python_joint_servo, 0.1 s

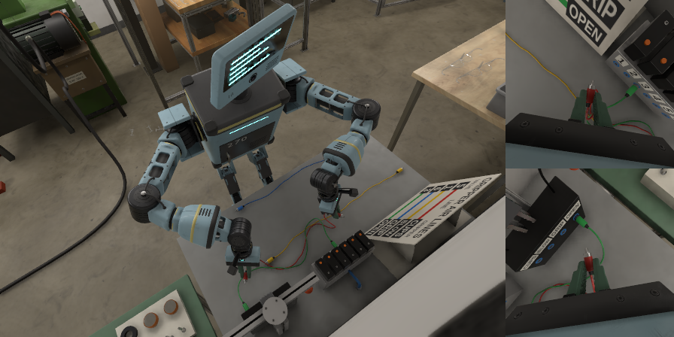R joints 124 40 -112 97 -103 74 -90, 581 -259 106, 30 -18 -94, -51 -86 0, 14. L joints 116 28 -100 98 74 -88 108, 547 151 106, 26 21 -94, 60 -80 -1, 14. Torso joints 450. Base. Camera 881 -269 1119, -55 19 -81, 45 89 -10
right.servo_j([2.164, 0.697, -1.958, 1.685, -1.794, 1.295, -1.569])
right.gripper.move(0.014)
left.servo_j([2.020, 0.485, -1.743, 1.703, 1.296, -1.537, 1.884])
left.gripper.move(0.014)
torso.move(0.450)
base.move(0.000, 0.000, 0.000)

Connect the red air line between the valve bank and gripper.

right.servo_j([2.158, 0.668, -1.964, 1.674, -1.791, 1.230, -1.704])
right.gripper.move(0.000)
left.servo_j([2.001, 0.412, -1.734, 1.643, 1.277, -1.486, 1.762])
left.gripper.move(0.000)
